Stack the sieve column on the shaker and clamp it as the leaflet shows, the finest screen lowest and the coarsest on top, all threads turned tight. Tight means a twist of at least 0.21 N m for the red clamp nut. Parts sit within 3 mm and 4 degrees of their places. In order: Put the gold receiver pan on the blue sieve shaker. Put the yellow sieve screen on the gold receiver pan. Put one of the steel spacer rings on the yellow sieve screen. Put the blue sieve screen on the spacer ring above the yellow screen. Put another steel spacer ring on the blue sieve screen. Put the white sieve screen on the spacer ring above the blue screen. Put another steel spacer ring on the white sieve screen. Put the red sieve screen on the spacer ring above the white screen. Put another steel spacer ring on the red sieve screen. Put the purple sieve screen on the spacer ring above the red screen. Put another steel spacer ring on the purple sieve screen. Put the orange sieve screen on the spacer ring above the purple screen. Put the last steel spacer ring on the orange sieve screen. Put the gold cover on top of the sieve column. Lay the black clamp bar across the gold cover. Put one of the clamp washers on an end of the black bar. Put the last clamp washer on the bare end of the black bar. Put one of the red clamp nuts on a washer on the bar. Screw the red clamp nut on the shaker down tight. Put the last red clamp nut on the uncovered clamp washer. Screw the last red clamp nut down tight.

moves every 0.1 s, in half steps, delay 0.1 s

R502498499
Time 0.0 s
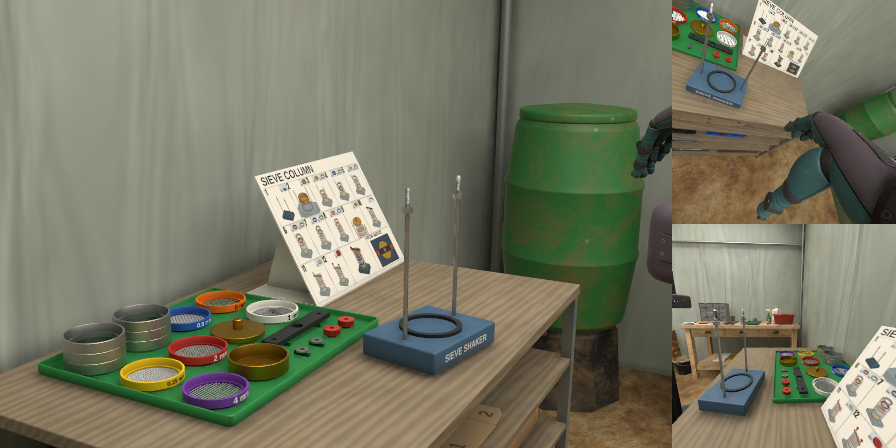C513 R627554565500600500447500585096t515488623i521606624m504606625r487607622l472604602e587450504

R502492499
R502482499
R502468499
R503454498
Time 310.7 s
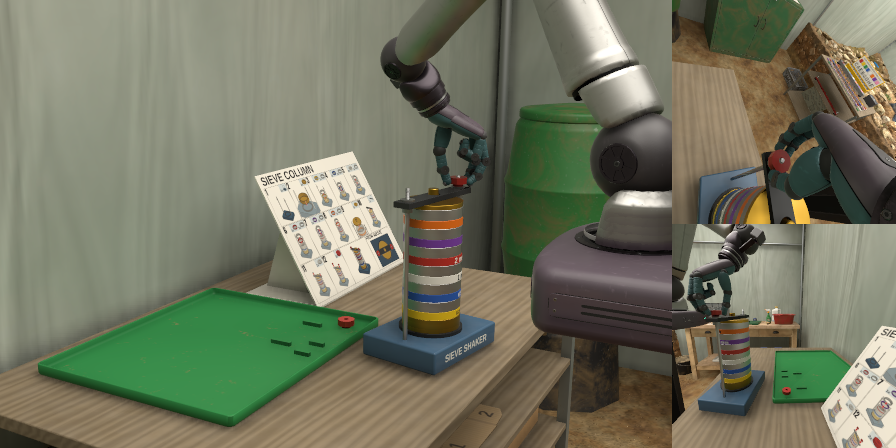C513 R553563611500600500599500516023t516526624i524564625m506564626r490543556l478542551e561464538

R496496498500574500500
hold
R497498500498518501500
Rt501515496m500488494
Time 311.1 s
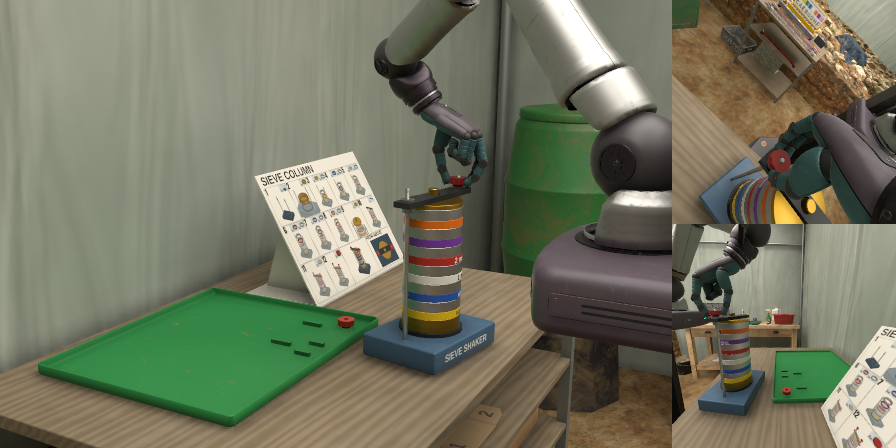C513 R553563611500600500595500467023t516526624i524565625m506564626r490543556l478542551e556471546

hold
hold
R497496500501478502500t500510498i499495499m499492497
R497496500501452502500t500502500i500499500m499498500
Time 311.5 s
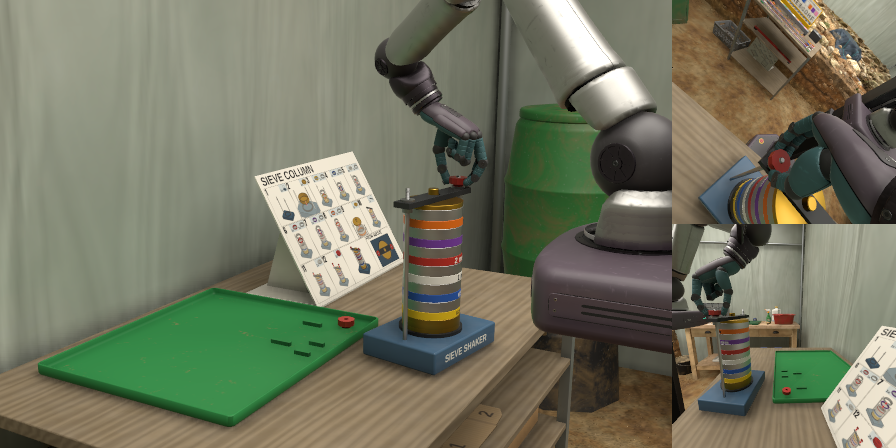C513 R553563611500600499594500466024t516526624i524565625m507564625r490543556l478542551e556471546

R499496498501414502500t500498500i500501500m500501500
R499498498500386500500t500496500i500503500m500503500e543448438
R499498498502366499500t499494500i500505500m501508500r500499501l500500501
R499498498502356499500t499496500i500506500m500508499r500498504l500498504
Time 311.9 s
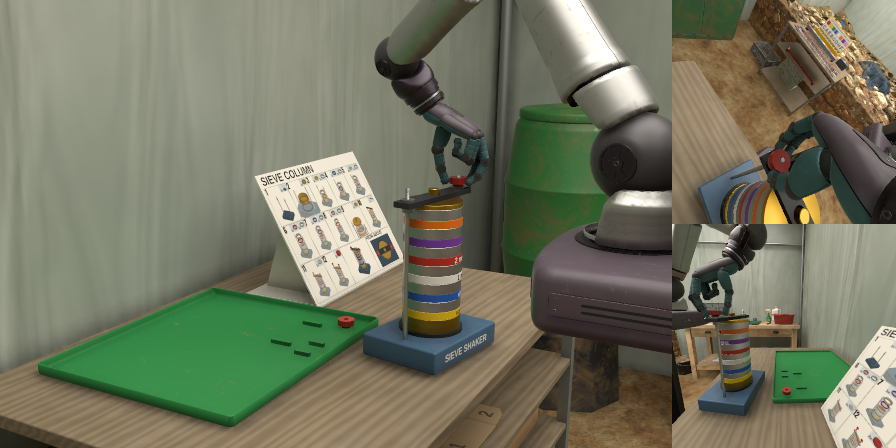C513 R553563611499600500599501511030t517523625i524568625m506567626r490543556l478542551e561464537

R499498498502354499500t499499500i500504500m500505499l500499503
R498498497500352500500t499501500m500501500r500499506l501498505
R499498496500352500500m500499500l501500503
R499498496501356502500r500500504l500500503
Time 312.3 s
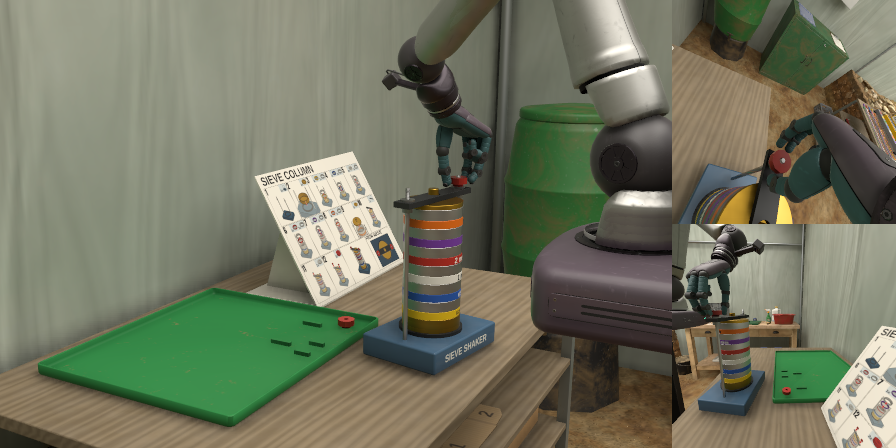C513 R552563612500600499570501571038t516520625i524572625m507573625r490541560l478540555e570458529

R501498494503378500500l500500502
R502498496503404500500r500500502
R502498499503422500500l501500501
R500498500501432502500r500499501l501500501
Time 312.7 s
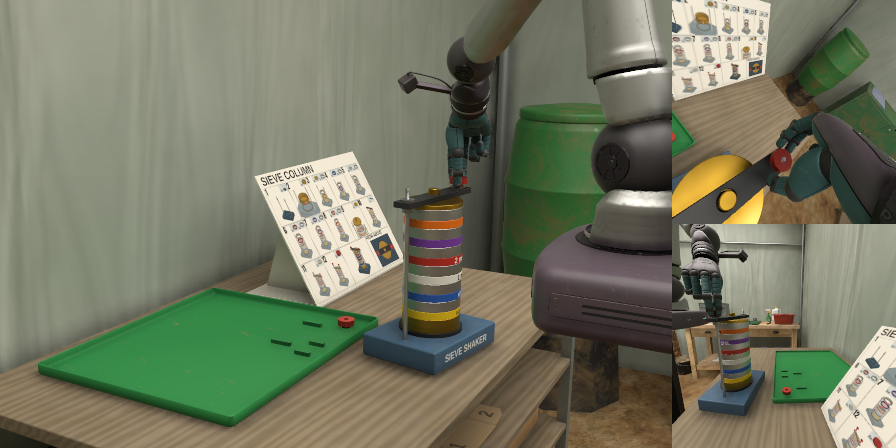C513 R552563611500600499502501600037t515521625i524572625m507572625r490541565l478540558e584454523

R503498500501436502500r500499501
R503498500503438500500l500499501
R504498502503440500500e574506529
R504498502503440500500
